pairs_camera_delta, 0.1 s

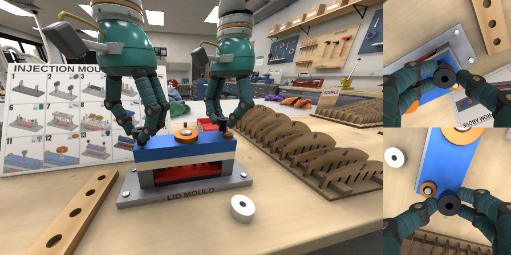R 73 -19 284, -1 93 37, -55 -32 77, 20, tips 0 -18 145, 12 19 146, -12 19 146. L -94 2 225, 0 93 37, -93 -14 33, 21, tips 0 19 146, 12 -19 147, -12 -20 147. Base. Head 7 22. Camera 1079, 0 -93 -37

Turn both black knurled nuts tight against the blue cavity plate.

R: position x=+0 y=+0 z=+0 rotation rx=-0.3 ry=+25.5 rz=+10.1 grip=-17 thumb thumb_x=+0 thumb_y=+12 thumb_z=-5 index index_x=+0 index_y=-10 index_z=-3 middle middle_x=+0 middle_y=-9 middle_z=-3 | L: position x=+0 y=+0 z=+1 rotation rx=-0.2 ry=+23.7 rz=+9.9 grip=-19 thumb thumb_x=+0 thumb_y=-13 thumb_z=-5 index index_x=+0 index_y=+10 index_z=-4 middle middle_x=+0 middle_y=+11 middle_z=-3 | head pan=-0.1 tilt=+0.0
